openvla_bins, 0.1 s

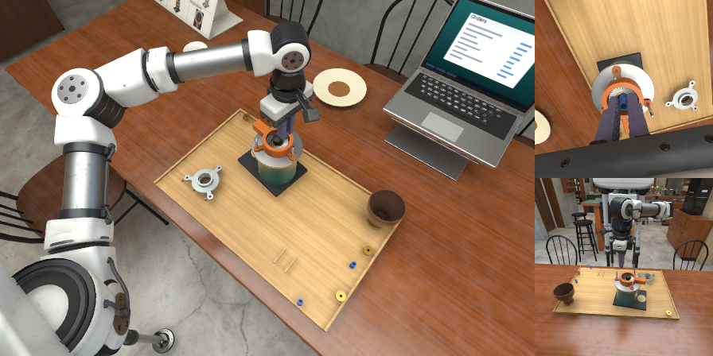R 42 -110 719, 1 51 86, -73 59 -34, 12. Base. Camera 1537, -2 -51 -86

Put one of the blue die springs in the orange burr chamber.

132 132 130 128 128 127 0 128 128 128
